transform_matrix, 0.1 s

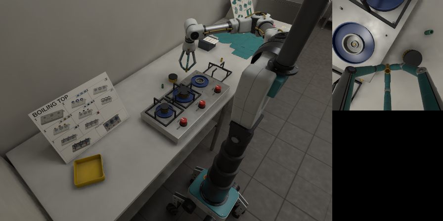R 545 -342 115, 1 -1 -100, 100 0 1, 10, tips 0 -12 199, 10 6 199, -10 6 199. Base. Camera -93 636 946, 43 -52 -73, -76 -65 1
matrix: 0.001 1.000 0.012 0.545 1.000 -0.001 -0.007 -0.342 -0.007 0.012 -1.000 0.115; gripper: 0.010; thumb: 0.000 -0.012 0.199; index: 0.010 0.006 0.199; middle: -0.010 0.006 0.199
base: 0.000 0.000 0.000

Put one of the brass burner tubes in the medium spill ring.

matrix: 0.002 1.000 0.000 0.473 1.000 -0.002 -0.002 -0.340 -0.002 0.000 -1.000 0.141; gripper: 0.000; thumb: 0.000 -0.003 0.196; index: -0.003 -0.001 0.194; middle: 0.003 -0.002 0.193
